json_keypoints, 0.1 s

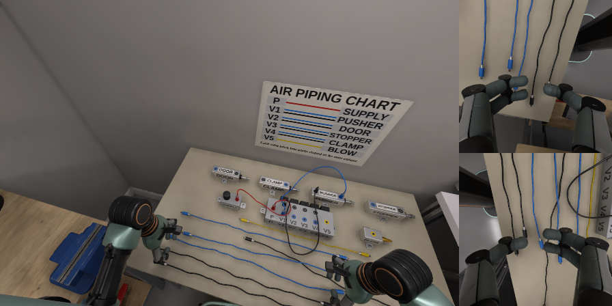R 247 -271 106, 5 15 -99, 98 -22 1, 21, tips 0 -20 130, 12 18 131, -12 19 131. L 310 215 100, 1 -17 -98, -100 0 -1, 21, tips 0 20 130, 12 -18 131, -12 -18 130. Base. Camera 128 6 770, 66 7 -75, 10 -100 0
{"right": {"points": [242.0, -289.2, 224.7, 227.3, -266.2, 106.0, 267.5, -275.3, 106.4], "thumb": [0.0, -19.6, 129.6], "index": [11.5, 18.3, 130.9], "middle": [-11.5, 19.1, 130.8]}, "left": {"points": [309.8, 235.4, 217.9, 289.9, 214.7, 99.6, 331.0, 214.6, 99.9], "thumb": [0.0, 19.9, 129.8], "index": [11.5, -18.4, 130.7], "middle": [-11.5, -18.3, 130.4]}, "base": [0.0, 0.0, 0.000]}

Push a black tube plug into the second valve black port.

{"right": {"points": [218.3, -280.9, 186.4, 199.2, -272.4, 66.4, 239.6, -280.0, 66.5], "thumb": [0.0, -20.0, 129.2], "index": [11.5, 19.1, 130.7], "middle": [-11.5, 19.0, 130.7]}, "left": {"points": [302.6, 228.8, 182.1, 282.0, 223.8, 62.2, 323.4, 223.6, 62.3], "thumb": [0.0, 20.0, 130.1], "index": [11.5, -18.3, 130.8], "middle": [-11.5, -18.2, 131.2]}, "base": [0.2, 0.0, 0.000]}
